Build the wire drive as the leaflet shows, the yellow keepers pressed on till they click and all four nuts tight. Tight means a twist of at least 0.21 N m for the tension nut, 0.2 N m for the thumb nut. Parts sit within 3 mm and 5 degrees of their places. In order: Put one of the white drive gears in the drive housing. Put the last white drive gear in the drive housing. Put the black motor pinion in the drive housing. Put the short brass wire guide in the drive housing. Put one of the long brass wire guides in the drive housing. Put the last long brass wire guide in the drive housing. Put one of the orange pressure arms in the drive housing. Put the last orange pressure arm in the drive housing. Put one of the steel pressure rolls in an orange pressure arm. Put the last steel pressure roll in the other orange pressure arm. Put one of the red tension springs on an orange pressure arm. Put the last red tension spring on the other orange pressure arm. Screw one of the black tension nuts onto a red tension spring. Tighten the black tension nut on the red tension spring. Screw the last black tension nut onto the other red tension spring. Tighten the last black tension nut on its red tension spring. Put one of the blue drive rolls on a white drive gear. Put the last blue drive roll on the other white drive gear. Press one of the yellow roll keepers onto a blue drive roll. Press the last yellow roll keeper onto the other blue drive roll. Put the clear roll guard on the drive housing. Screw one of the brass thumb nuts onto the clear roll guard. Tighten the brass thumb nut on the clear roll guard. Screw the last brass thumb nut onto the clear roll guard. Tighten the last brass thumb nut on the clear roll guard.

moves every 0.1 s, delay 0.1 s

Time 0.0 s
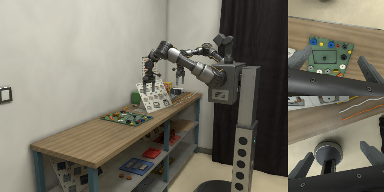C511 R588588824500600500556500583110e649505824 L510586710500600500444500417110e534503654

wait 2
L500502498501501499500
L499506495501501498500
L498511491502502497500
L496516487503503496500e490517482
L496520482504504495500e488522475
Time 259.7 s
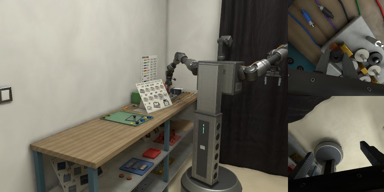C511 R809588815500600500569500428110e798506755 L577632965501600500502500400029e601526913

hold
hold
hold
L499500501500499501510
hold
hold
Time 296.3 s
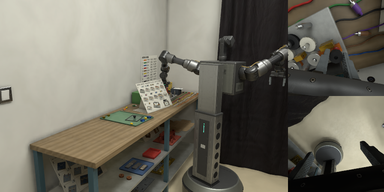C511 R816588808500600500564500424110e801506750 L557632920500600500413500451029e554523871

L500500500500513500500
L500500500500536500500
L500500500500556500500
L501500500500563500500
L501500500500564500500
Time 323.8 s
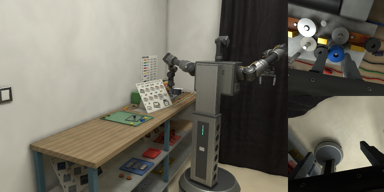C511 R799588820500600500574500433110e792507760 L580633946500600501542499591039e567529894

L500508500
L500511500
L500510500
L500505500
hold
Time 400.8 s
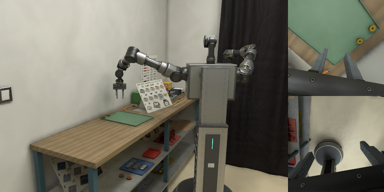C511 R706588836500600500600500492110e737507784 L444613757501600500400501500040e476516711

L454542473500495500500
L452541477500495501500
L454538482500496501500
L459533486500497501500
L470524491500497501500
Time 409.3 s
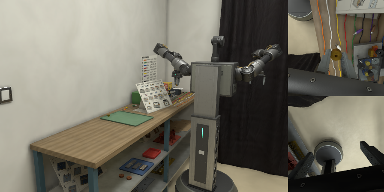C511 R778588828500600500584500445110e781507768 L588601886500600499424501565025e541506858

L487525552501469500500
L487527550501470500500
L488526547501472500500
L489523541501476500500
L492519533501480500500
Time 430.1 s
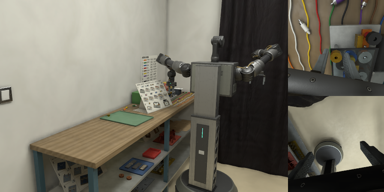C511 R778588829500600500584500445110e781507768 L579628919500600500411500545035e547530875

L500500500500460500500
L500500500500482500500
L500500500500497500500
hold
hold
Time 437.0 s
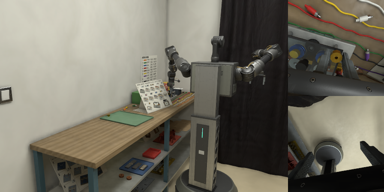C511 R778588829500600500584500445110e781507768 L579629919500600500464500407036e570510878

L501499499
L501493499
L501484498500498500504
L503471488500487500500
L507462476500474500500
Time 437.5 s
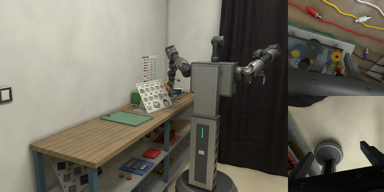C511 R778588829500600500584500445110e781507768 L579625919500600499466499406040e569505875

L511462463500462500500
L513469455500454500500
L514475452500449500500e467487472
L514477453499448500500e468491473
L514477453499449500500
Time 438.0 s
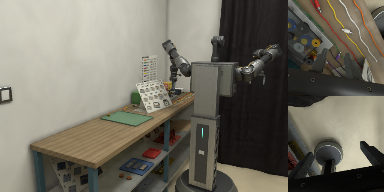C511 R778588828500600500584500445110e781507768 L585609899501600501536500407040e556495861

L513478453499451501500
L513480459499457501500
L511483466499465500500e488495484
L507489477499475500500e487501490
L504494486499484500500
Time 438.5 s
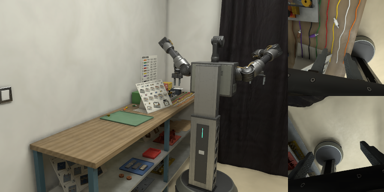C511 R779588828500600500584500445110e781507768 L591599880500600500589500454040e549490851

L501498494499492500500
hold
L501499499
hold
hold
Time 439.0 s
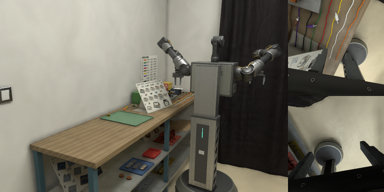C511 R778588829500600500584500445110e781507768 L591598877500600499593500464040e549490851

hold
hold
hold
L500500500
hold
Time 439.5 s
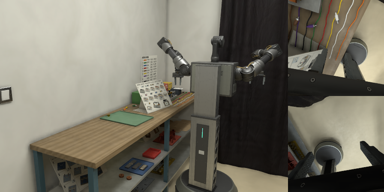C511 R778588829500600500584500445110e781507768 L591598877500600499593500464040e549490851

hold
hold
B498500504
B490500514
L499500499 B480499530
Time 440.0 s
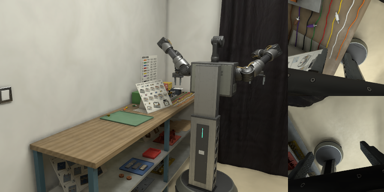C511 R777589830500600500584500446110e780507769 L589598876500600499594500465040e547490848

R497498498 L496499497 B469499546
R494496498 L494499496 B461498559
B454497568
B452497574
B450497573
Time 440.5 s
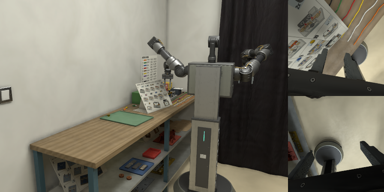C511 R746588838500600500594500466110e762507779 L552598843501600499599499486040e518490807

R502501500 L502499499 B452497570
B457497564
B464498554
R501501501 B473499539
R503502502 B483499524
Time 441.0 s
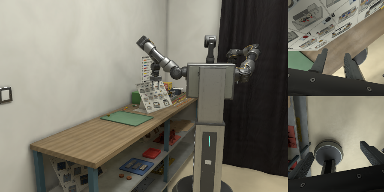C511 R715588839500600500599500486110e743507786 L525598802501600500600499507040e499490761

R504502502 L503500504
R504502503 L504500505
hold
hold
R499499498 L498500498
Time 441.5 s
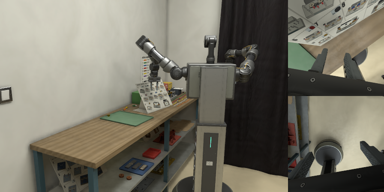C511 R714589840500600500599500488110e742507786 L524598801500600499600500509040e498490758

hold
hold
hold
L494500495500491500500
L485500487500480500500
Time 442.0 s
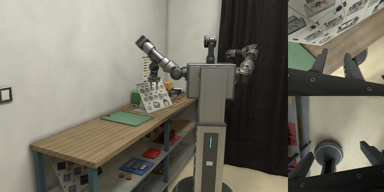C511 R714589839500600500599500488110e742507786 L523598800500600499599500512040e497490757

L473499478500466500500
L465499472500456500500
L460499470500450500500e490503456
L459499470499448501500
L458499472499448501500
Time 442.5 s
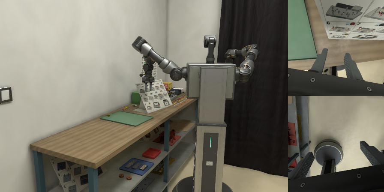C511 R713588839500600500599500488110e742507786 L507598787501600500566499575040e492492738

L458499473499448501500
L456500474500448501500
L455502475499448501500
L454508477499448500500
L454515479499449500500
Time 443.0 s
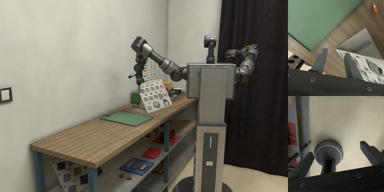C511 R713588839500600500599500488110e742507786 L485599775501600500482500598040e490495723

L454524480500449501500
L454530481499449501500
L453533482499448501500
L452533484499448501500
L451533486500448501500
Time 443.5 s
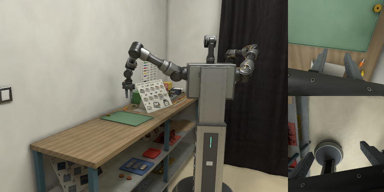C511 R713588839500600500599500488110e742507786 L462613765501600500412501548040e483507719

L451532488500449501500
L451532489500449501500
L450533490499449501500
L451533492499449501500
L452531494499451501500
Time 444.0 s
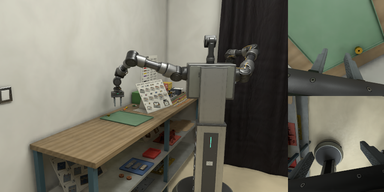C511 R713588839500600500599500488110e742507786 L438629760501600499407501463040e475524724

L458527496500458501500
L466522497500466501500
L477515499500476501500
L486509500500485501500
L493504500500493501500
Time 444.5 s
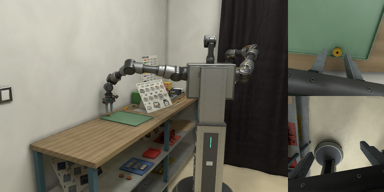C511 R713588839500600500599500488110e742507786 L422639758501600500439500421040e472538732

hold
hold
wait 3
L501499500
hold
hold
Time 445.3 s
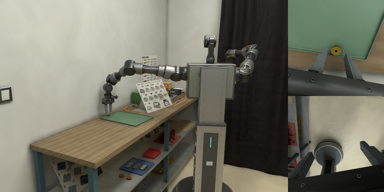C511 R713588839500600500599500488110e742507786 L422639758500600500440500420040e472539732

hold
L499511501
L498521501
L498524501
L498517500
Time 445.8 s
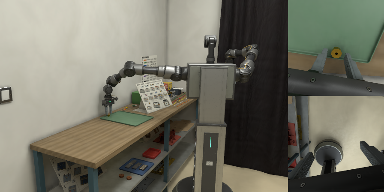C511 R713588839500600500599500488110e742507786 L422645758501600500440500420040e471543735

L500509499
hold
hold
hold
hold
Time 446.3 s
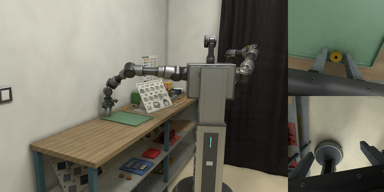C511 R714588839500600500599500488110e742507786 L422648758500600500440500420040e471544735

L500500500500499500460
L500500500
hold
hold
hold
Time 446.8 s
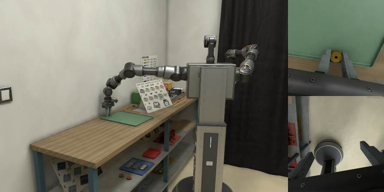C511 R713588839500600500599500488110e742507786 L421648758500600500441500419025e471544735

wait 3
L500487500
L503473499500501500500
L515459497500503500500
L531454494500506500500
L545453493500508500500
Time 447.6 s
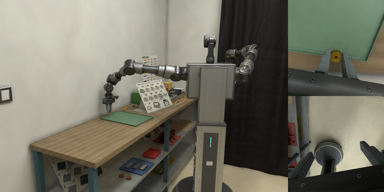C511 R713588839500600500599500488110e742507786 L427634757500600499438499422025e473533727

L554458494500510499500
L559462498500510499500
L560464502500510499500
L559464508500511499500
L558464513500511498500
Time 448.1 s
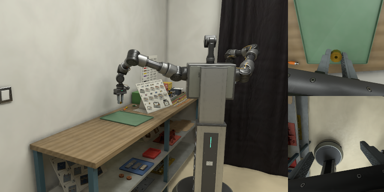C511 R713588839500600500599500488110e742507786 L454615757499600500425499433025e481515710

L556464520500511498500
L553464526500511499500
L549464534500511499500
L545464539500510499500
L540464544500510498500e503483533
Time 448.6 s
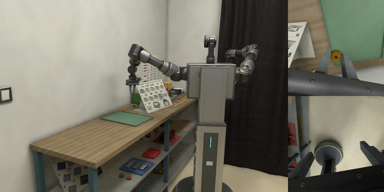C511 R713588839500600500599500488110e742507786 L479597771499600500414499448025e485506713

L535465547500510499500e510472541
L530465551500511499500e514469546
L527465553500511499500e515472547
L522468552500510499500e515478544
L516474546501508499500e515482539
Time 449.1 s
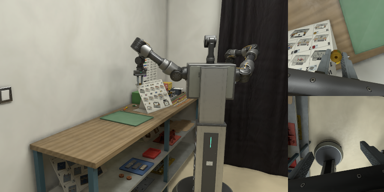C511 R714588839500600500599500488110e742507786 L493579794499600499407499464025e491493734

L510484535501506499500e511490530
L506493524501504499500e503499521
L503499512e499504512
Le498503504
hold
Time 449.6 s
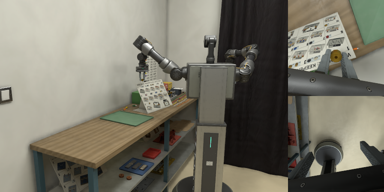C511 R713588839500600500599500488110e742507786 L496576805500600500405500470025e494491744

hold
hold
hold
B500500499
B504500493
B513500481
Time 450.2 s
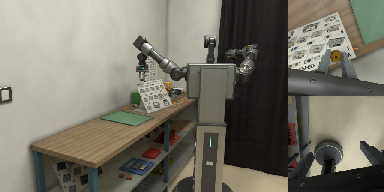C511 R714588839500600500599500487110e743507785 L496576806500600500405500470025e494491746

L502500502 B523499468
R504503503 L504500505499501501500 B532499459
L505500506 B539499452
B545499443
B549498433
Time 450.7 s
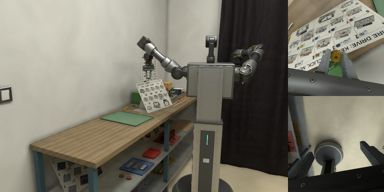C511 R738588838500600500596500471110e759507780 L518576841500600500401500487025e507491787

R501500499 L501499500 B550498428
R503501499 L502499500500500500500 B551498427
B550498428
B548498430
B542498436
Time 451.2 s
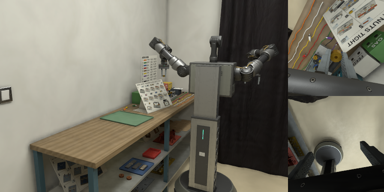C511 R775589830500600500585500448110e781507768 L564576890500600499401500513025e539491840

B536499446
B526499459
R497497498 B518500472
L496499497 B509500485
R496498500 L495499498
